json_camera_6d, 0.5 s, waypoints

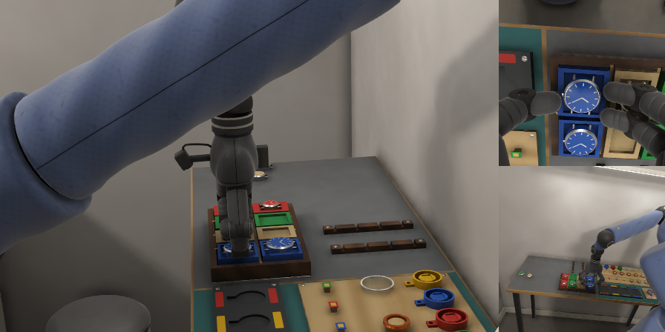R -17 118 1250, 4 95 32, -7 -31 95, 41, tips 0 -32 159, 15 31 160, -15 31 160. Base. Camera 550, -5 -95 -32
{"arm": {"position": [-0.017, 0.118, 1.250], "rotation": [-0.997, 0.059, -0.053, -0.069, -0.313, 0.947], "gripper": 0.041, "thumb": [0.000, -0.032, 0.159], "index": [0.015, 0.031, 0.160], "middle": [-0.015, 0.031, 0.160]}, "base": [0.000, 0.000, 0.000]}

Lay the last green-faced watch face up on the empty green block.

{"arm": {"position": [-0.001, 0.036, 1.425], "rotation": [-0.984, 0.090, -0.153, -0.173, -0.304, 0.937], "gripper": 0.041, "thumb": [0.000, -0.032, 0.159], "index": [0.015, 0.030, 0.160], "middle": [-0.015, 0.031, 0.160]}, "base": [0.000, 0.000, 0.000]}
